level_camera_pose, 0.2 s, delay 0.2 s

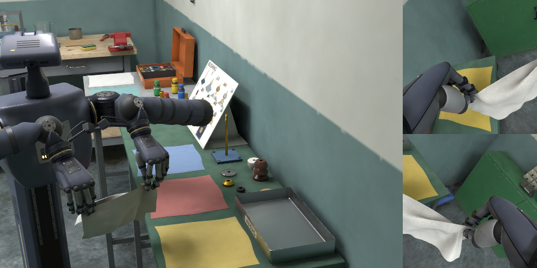R -303 660 1149, 8 100 3, 64 -3 -76, 0, tips 14 41 123, 22 54 127, 6 58 127, -12 46 119, -27 49 109. L -161 661 1270, -5 100 -8, -65 3 76, 0, tips 13 -45 122, 22 -52 126, 4 -54 126, -11 -45 119, -28 -49 110. Base. Camera 843, -1 37 93, 100 2 0
R424665537508600503564497424000t500500500i500500500m500500500r500500500l500500500 L460665567495600492435503576000t500500500i500500500m500500500r500500500l500500500 B500500500

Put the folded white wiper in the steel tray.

R424665537508600504564497424000t508540476i496471485m500483491 L460665567495600493435502576000t508466479i496528485m501514493l501499500 B605500500
